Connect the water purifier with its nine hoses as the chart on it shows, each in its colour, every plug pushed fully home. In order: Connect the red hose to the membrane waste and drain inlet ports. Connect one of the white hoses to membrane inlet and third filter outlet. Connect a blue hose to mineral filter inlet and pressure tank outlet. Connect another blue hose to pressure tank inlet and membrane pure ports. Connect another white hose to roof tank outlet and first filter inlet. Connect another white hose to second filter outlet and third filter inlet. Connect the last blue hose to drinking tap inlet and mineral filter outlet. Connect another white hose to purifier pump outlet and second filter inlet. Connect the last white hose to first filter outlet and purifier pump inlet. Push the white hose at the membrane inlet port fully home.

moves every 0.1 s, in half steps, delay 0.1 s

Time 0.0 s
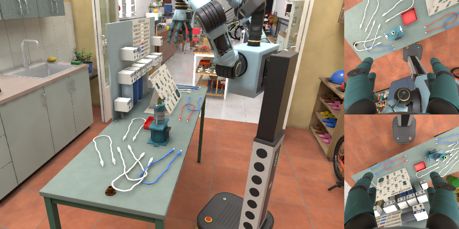C523 R541526646500600500441500419112t519434631i519566631m481566631r481434631e608508655 L514543574500600500559500581112t519566631i519434631m481434631r481566631e539514506

R504500500 L504498500
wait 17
R505500502t500501500i500499500m500499500r500501500 Lt500499500i500501500m500501500r500499500
R511508511t500512500i500488500m500488500r500512500 Lt500488500i500512500m500512500r500488500
R520518522e520506537
R534536540t500511499i500489499m500489499r500511499 Lt500489500i500511500m500511500r500489500
R550552560t500511499i500490499m500490499r500510499 Lt500489500i500511500m500511500r500489500
R565570581t500512496i500489498m500489498r500511498 Lt500489497i500511499m500511499r500489499
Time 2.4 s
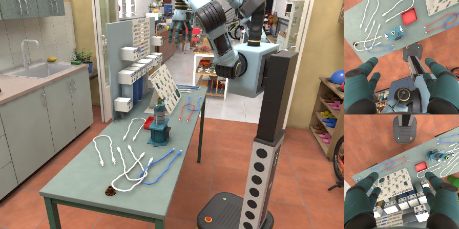C523 R543529649500600500441500419092t519446631i519554631m481554631r481446631e611509660 L514543573500600500559500581093t519554631i519445631m481445631r481555631e539514506

R578584596t500513489i500488492m500488492r500512492e595528591 Lt500489493i500511495m500511495r500489495
R583594604t500517482i500486486m500486486r500514486e600538587 Lt500485485i500512488m500511488r500488488
R586598605t500514485i500484483m500484483r500516483e600548580 Lt500485483i500516482m500516482r500484482
R586598605t500510489i500487486m500487486r500513486e595560574 Lt500488487i500514485m500514485r500486485
R583596602t500509494i500490490m500490490r500510490e587574570 Lt500492492i500510489m500511489r500490489
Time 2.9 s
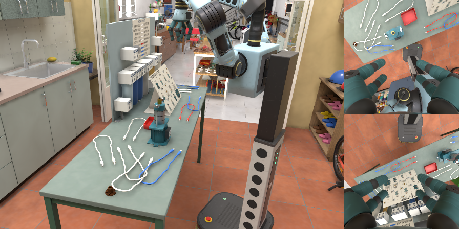C523 R558547669499600500441499419049t519470615i519535619m481535619r481465619e631515679 L514543574500600500559500581052t519532618i519464622m481463622r481536622e539514506

R574586593t500509497i500491494m500491494r500509494e573580563 Lt500492496i500509493m500509493r500491493
R564574582t500503499i500492497m500492497r500508497 Lt500493498i500508496m500508496r500492496
R549556562t500503500i500497499m500497499r500503499 Lt500497499i500507498m500507498r500493498
R534538542i500499499m500499499r500501499 Lt500498500i500504499m500504499r500496499
R519520520t500505498i500495497m500495497r500505497 Lt500498499i500503498m500503498r500497498
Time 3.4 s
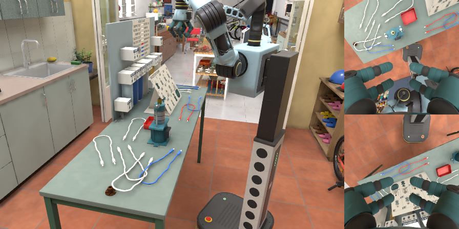C523 R573565689499600499442499419026t519479609i519521609m481521609r481479609e647531692 L514543574500600500559500581026t519521609i519478610m481478610r481522610e539513506

Rt500501500i500499500m500499500r500501500 Lt500495497i500506496m500506496r500494496
Rt500503498i500494498m500494498r500506498 Lt500499500i500501500m500501500r500499500
Rt500499501i500500501m500500501r500500501
hold
Rt500498501
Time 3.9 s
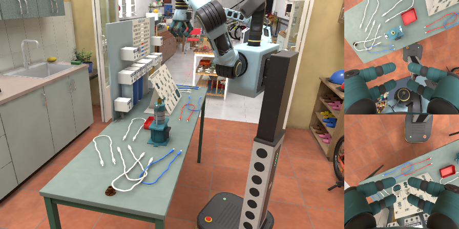C523 R575568692500600500441500419019t519482608i519518608m481518608r481482608e649533693 L514543574500600500559500581020t519518609i519482608m481482608r481518608e539513506

hold
hold
R503498497 L503498497
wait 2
R504498498 L503500497
L504500498504498498500
L504500500511492495500e506506489
L505498502520486492500
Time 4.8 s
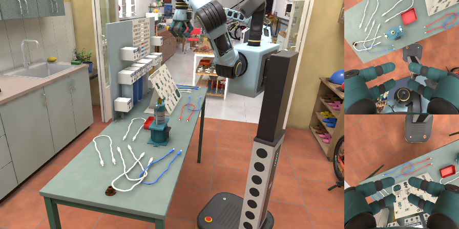C523 R576567692500600500441500419022t519481609i519519609m481519609r481481609e649533693 L514543574500600501558499581021t519519609i519481609m481481609r481519609e539514506

L506496504532480487500e515514468
L507492508543472483500e519520458
L508488514551466477500e523526450
L508478519561460469500e522536443
L505464524572456460500e522546437
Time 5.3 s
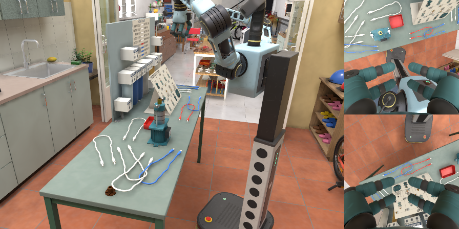C523 R576567692500600500441500419022t519481609i519519609m481519609r481481609e649533693 L516541577510595529541469586021t519519609i519481609m481481609r481519609e543517499

L502448525581452450500e520558433
L497430525587448439500e516570433
L489412520593448426500e510580435
L479396511598450411500e504590440
L463386500599456397500e494598448
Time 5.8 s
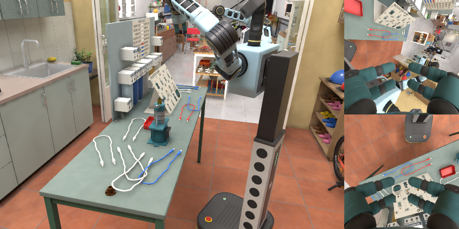C523 R576567692500600500441500419022t519481609i519519609m481519609r481481609e649533693 L515527583521551583486417554021t519519609i519481609m481481609r481519609e547530485

L445384488597464383500e485604457
L430394481594474369500e471604471
L414418481585484358500e461602483
L405450495574496347500e448594500
L404486519560508340500e437582515
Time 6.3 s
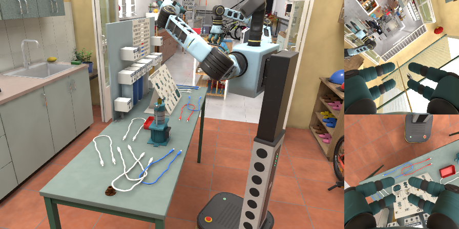C523 R576567691500600500441500419022t519481609i519519609m481519609r481481609e649533693 L501503581507471595412454492021t519519609i519481609m481481609r481519609e543550476

L414522548545516339500e434568523
L435548568529520343500e437550530
Re498502501 L458554567515516356500e449532529
L484548541502508372500e466518518
L507534506490500390500e484510509
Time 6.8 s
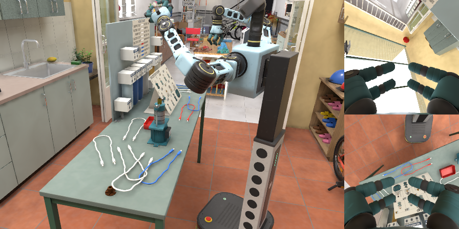C523 R575567692500600500441500419022t519481609i519519609m481519609r481481609e649534693 L483508591469459586422563502021t519519609i519481609m481481609r481519609e531564481

L524540484472496410500e493506503
L532566489447500429500e481498512
Re501492497 L531604513421510448500e464478528
L526642537397522464500e448456547
L520666544379534478500e441432561
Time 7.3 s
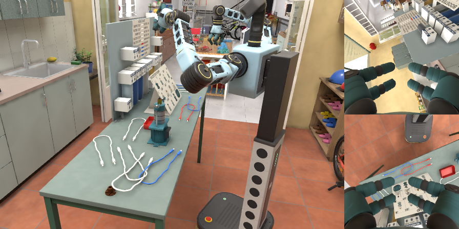C523 R576567691500600500441500419022t519481609i519519609m481519609r481481609e649533693 L487527592459519589471590467021t519519609i519481609m481481609r481519609e525563485

L518674529371542485500e445414568
L520660501371546492500e456406572
L518632471379544493500e470404570
L518600448391542492500e482410568
L514570438406538491500e493416561
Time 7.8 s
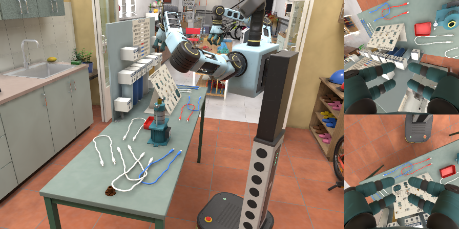C523 R575567692500600500441500419022t519481609i519519609m481519609r481481609e649533693 L491559593485584553458543420021t519519609i519481609m481481609r481519609e517549496

L510544435420532489500e498430553
L506524441435524490500e501442545
L506512452451516490500e502456538
L505504465465512493500e502468527
L504502479479506496500e501480519
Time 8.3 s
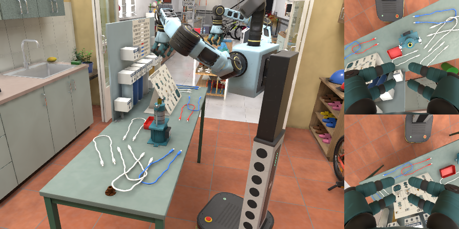C523 R576567692500600500441500419022t519481609i519519609m481519609r481481609e649533693 L493567580499600507443505418021t519519609i519481609m481481609r481519609e516535506

hold
hold
hold
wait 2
R501504497500494500500 L508502503500494500500
R499510498500484500500 L515508511500484500500
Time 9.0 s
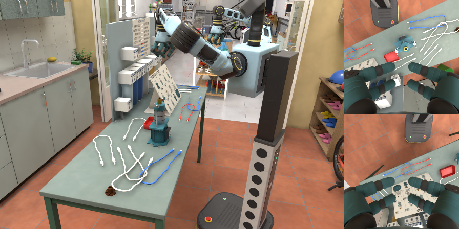C523 R576567692500600500441500419022t519481609i519519609m481519609r481481609e650533693 L493568578500600500441500419021t519519609i519481609m481481609r481519609e516533508

R492522497500470500500 L528522525500470500500e491502515
R482534499500456500500 L540534540499458498500e487500522
R470550499499440498500 L555550560499442498500e488490535
R460562501499426498500 L565562575500430496500e490480549
R451572502499418498500 L572572587500420496500e494470565
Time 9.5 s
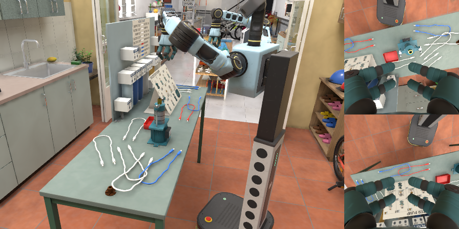C523 R573573691501600500463500407022t519481609i519519609m481519609r481481609e647534694 L499573585500600499462499408021t519519609i519481609m481481609r481519609e515532512

R447576502499414498500 L577576594502416495500e495468578
R446578500501414497500 L577578594503416497500e498468585
R446576500501416497500 L574576593505418496500e500472591
R452568498502426499500 L565568581505428496500e504478585
R459558499502436499500 L556558568505438496500e505484576
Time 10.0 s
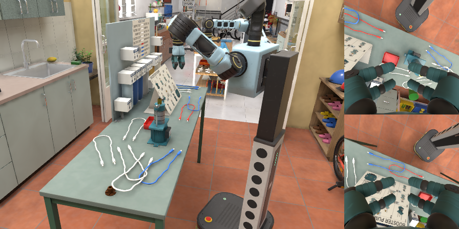C523 R561589692504600501523500403022t519481609i519519609m481519609r481481609e636537696 L514589605502600499521499402021t519519609i519481609m481481609r481519609e514525528

R471542497503452501500 L542542550506454498500e506490558
R480530498501466502500 L531530535504468498500
R490516496501482502500 L518516518504482498500
R497506497
hold
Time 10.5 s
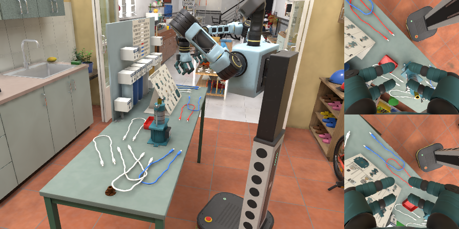C523 R555598692504600502555500417022t519481609i519519609m481519609r481481609e629539697 L523598616504600502551500414021t519519609i519481609m481481609r481519609e516522541

L501500497
hold
hold
B502497501
B506488505
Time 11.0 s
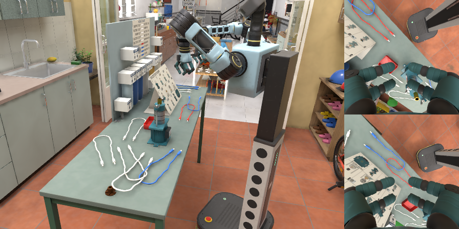C523 R554599692504600503556500417022t519481609i519519609m481519609r481481609e629539697 L523598616504600503552500415021t519519609i519481609m481481609r481519609e516522541

B512476511
B519465517
B524456521
B527450523
B529447525
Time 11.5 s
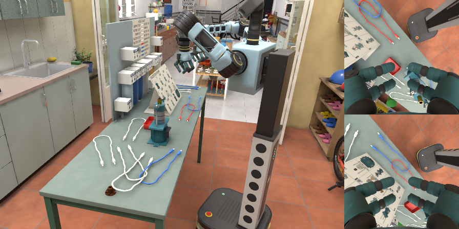C523 R551598705504600503559500420022t519481609i519519609m481519609r481481609e625539713 L523598627504600503556500417021t519519609i519481609m481481609r481519609e519522553

B529448525
B526452523
B522459519
B517469515
B510480509
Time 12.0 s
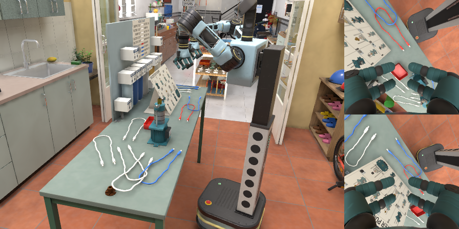C523 R543599730503600503566500425022t519481609i519519609m481519609r481481609e616539744 L523599650504600503563500422021t519519609i519481609m481481609r481519609e525522574

hold
hold
hold
hold
hold
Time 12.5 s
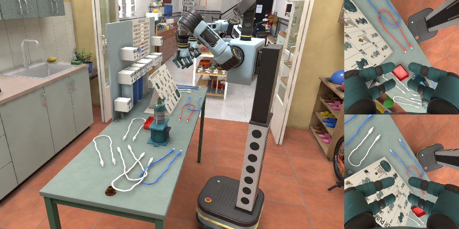C523 R542598733503600504567501426022t519481609i519519609m481519609r481481609e615539749 L522598653503600504564501424021t519519609i519481609m481481609r481519609e526522577

hold
hold
hold
hold
hold
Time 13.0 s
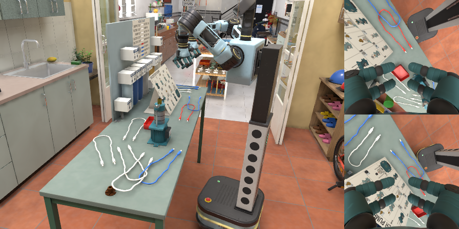C523 R542599734503600503567500426022t519481609i519519609m481519609r481481609e615539749 L522599654504600503564500423021t519519609i519481609m481481609r481519609e526522578

hold
hold
R502512500500496500500 L502514500500496500500
R501526498500490500500 L501530498500490500500e487516505
R501550498500482500500 L501558498500480500500e476528510
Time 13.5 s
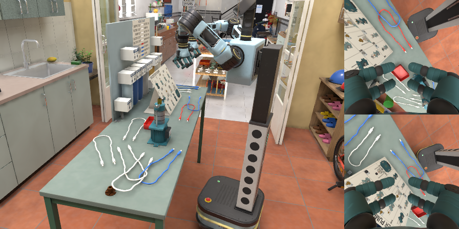C523 R542599734503600503568500426022t519481609i519519609m481519609r481481609e615539749 L522599654504600503565500424021t519519609i519481609m481481609r481519609e526522578

R501574498500472500500 L501584498500470500500e471536517
R502602500500462500500 L501616498500460500500e463550525
R502626500500454500500 L501638498500452500500e453574528
R504640499500450500500 L502654500500448500500e445598530
R504646499500446502500 L504658499502446501500e446616525
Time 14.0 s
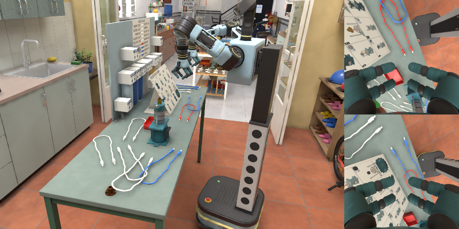C523 R542616734503600504582500443022t519481609i519519609m481519609r481481609e613545751 L522618654503600503580499441021t519519609i519481609m481481609r481519609e519531582

R504646499500446502500e476572510 L504654499502446501500e456618523
R504642499500448502500 L503642497502450501500e467614516
R503628497500454502500 L503620497502458501500e478598511
R503608497500460502500 L503596497502466501500e487578515
R501580498500470502500 L501564498502478501500
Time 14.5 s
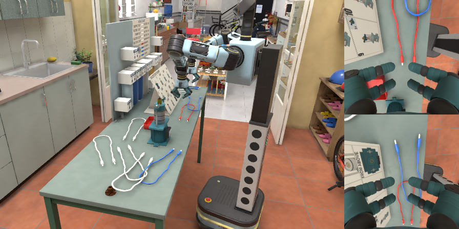C523 R542647734502600505597499477022t519481609i519519609m481519609r481481609e607559752 L522650654502600504597499474021t519519609i519481609m481481609r481519609e510555587

R502554500500480502500 L501538498502486501500
R502530500 L501518498
hold
R501502498500498502500
hold
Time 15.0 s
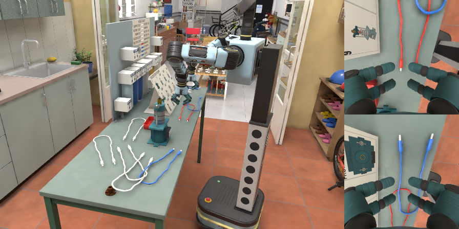C523 R542659734501600505600500492022t519481609i519519609m481519609r481481609e604564751 L522659654501600505599500485021t519519609i519481609m481481609r481519609e510561589

hold
hold
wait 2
R503512505e500520502 L503514505
R503530512e502534501 L503530512e499512513
R502558524 L504558524e501546537
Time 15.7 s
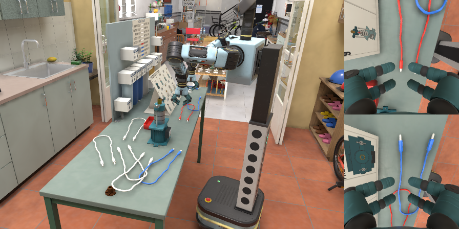C523 R542660735500600505600500492022t519481609i519519609m481519609r481481609e604565752 L522660654501600505599500485021t519519609i519481609m481481609r481519609e510561589

R502578533 L506578532
R502590533500500500500 L506590532e510584541
R503590528 L505592528e513580538
R502582516 L504584516500500502500
R501570506 L503572505
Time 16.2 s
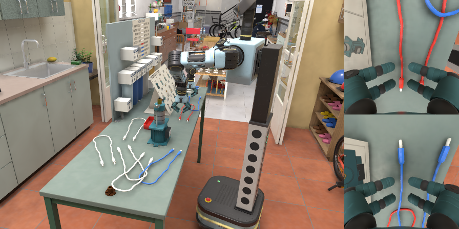C523 R542677741501600504600499492022t519481609i519519609m481519609r481481609e602575750 L523677661501600504599499485021t519519609i519481609m481481609r481519609e511574597

R502550501 L502550501
R501532498 L501532498
R501516498 L501516498e504518499
Rt500505500i500495500m500497501r500503501 Lt500495500i500505500m500504501r500496501e503518495
R502514500m500497502r500503502 Lm500503502r500497502
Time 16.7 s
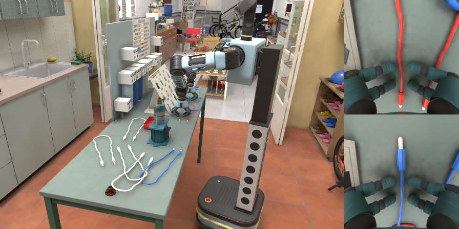C523 R542684742500600504600500492022t519481609i519519608m481518607r481482607e600581748 L523684661500600504599500485020t519518608i519481609m481482607r481517607e513581601

L497514497t500496501m500503502r500497502
Rt500504501i500496501m500497502r500503502 L498514499t500496501i500504501m500503502r500497502
Rt500504501i500496501m500498503 Lt500496501i500504501
Rt500504501i500496501m500498503r500503503 Lt500496501i500504501m500502503r500498503
Rt500504501i500496501m500498503 Lt500496501i500504501m500502503r500498503
